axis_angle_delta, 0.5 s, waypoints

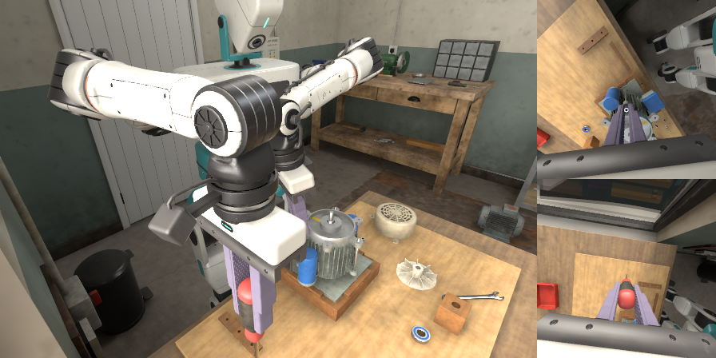R 583 -299 260, 0 0 -100, -98 -18 0, 28. L 417 -76 186, 5 19 -98, -96 29 1, 10. Base. Camera 808 -420 597, -73 49 -49, 57 82 -2

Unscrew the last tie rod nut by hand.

right position: 0.0 0.0 0.1; gripper: 0.0
left position: 0.0 0.1 0.0; rotation: 0.32 0.15 -0.94 1.5; gripper: 1.8
